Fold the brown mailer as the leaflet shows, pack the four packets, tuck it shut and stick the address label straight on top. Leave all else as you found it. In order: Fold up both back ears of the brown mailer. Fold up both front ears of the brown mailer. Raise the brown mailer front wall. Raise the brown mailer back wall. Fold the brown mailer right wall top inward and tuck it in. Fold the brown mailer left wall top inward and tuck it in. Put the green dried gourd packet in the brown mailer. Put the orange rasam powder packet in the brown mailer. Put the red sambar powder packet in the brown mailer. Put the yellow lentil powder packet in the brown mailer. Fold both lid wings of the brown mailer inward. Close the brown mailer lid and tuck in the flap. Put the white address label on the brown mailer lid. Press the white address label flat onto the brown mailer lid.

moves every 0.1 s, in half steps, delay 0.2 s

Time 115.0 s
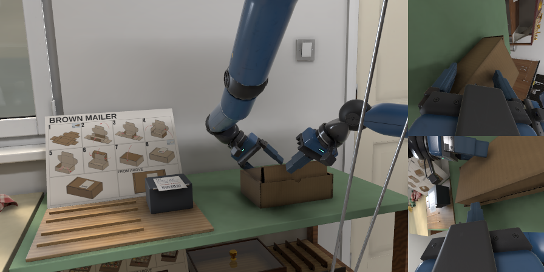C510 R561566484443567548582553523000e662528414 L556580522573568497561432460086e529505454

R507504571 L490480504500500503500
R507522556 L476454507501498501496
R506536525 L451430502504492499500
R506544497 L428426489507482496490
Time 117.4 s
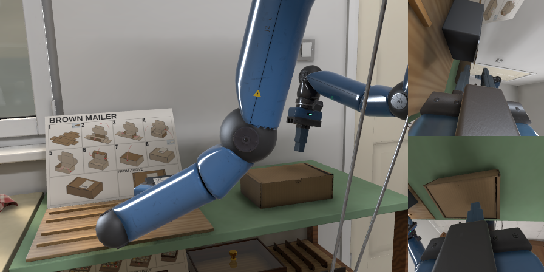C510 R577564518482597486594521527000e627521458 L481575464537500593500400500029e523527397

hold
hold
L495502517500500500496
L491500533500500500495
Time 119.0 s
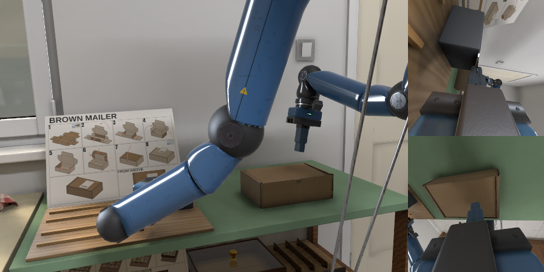C510 R577564518482597486594521526000e627521458 L479575471537500593500400500000e519526400

hold
L500492500
L500482500
L500476497
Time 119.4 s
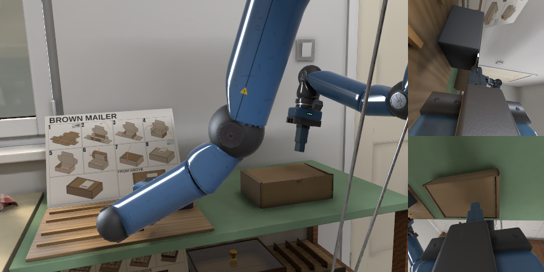C510 R577564518482597486594521526000e627521458 L479575471537500593500400500000e519526400

L503468494
L510452498500500503500
L521440510502500507500
L540438539506500514500
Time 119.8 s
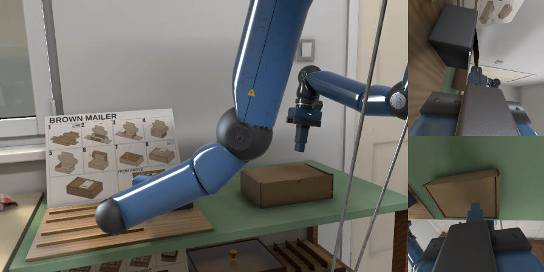C510 R577564518482597486594521526000e627521458 L479570471537501593500400501000e523527399

L558440570510500518500
L571442579513500518500
L579444576513498515500
L586446569513498510500
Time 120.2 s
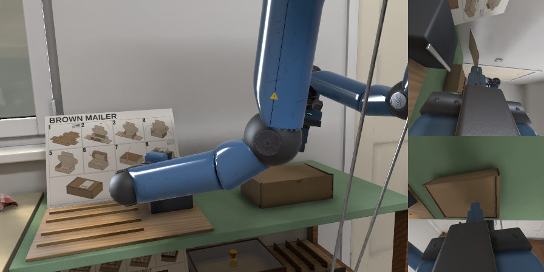C510 R577564518482597486594521526000e627521458 L489555481537501593511401496000e538530395

L592446561511500505500
L597452552510502501500
L604458545510500496500
L611470538506500491500
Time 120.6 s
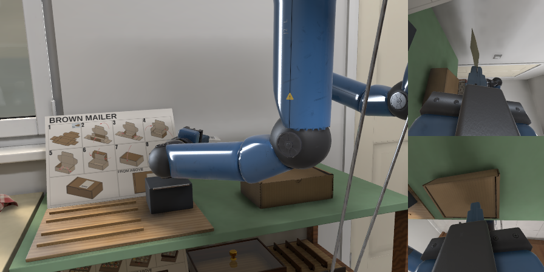C510 R577564518482597486594521526000e627521458 L509543496537495593518402488000e547530389

L616484529503502489500
L619502515497502486500
L617522502488502483500
L612546491483502483500
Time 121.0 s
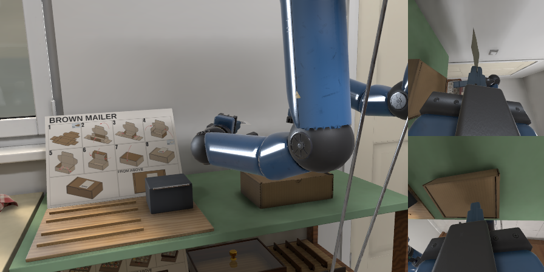C510 R577564518482597486594521526000e627521458 L533538503537490592511402485000e550528379

L603566483479502485500
L589584474474502489500
L573594473473502493500
L545584482482502496500
